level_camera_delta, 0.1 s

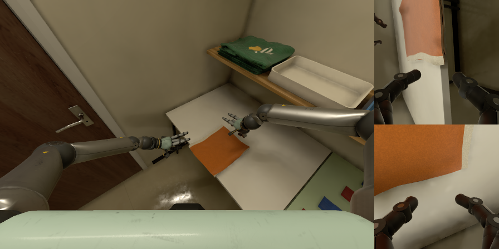R 314 683 479, 4 90 44, -57 -34 75, 52, tips 0 -36 145, 23 103 129, 0 34 146, -23 103 129. L -35 748 400, 85 48 20, -46 88 -14, 44, tips 0 31 145, 23 -101 131, 0 -30 146, -23 -101 131. Base. Head 0 53. Camera 1543, 0 80 60, 100 0 0

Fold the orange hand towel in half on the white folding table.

R500500500500500500499t500500500i500500500m500500500 L498505503503505500501t500500500i500498498m500500500r500498498 B500500500 E499500
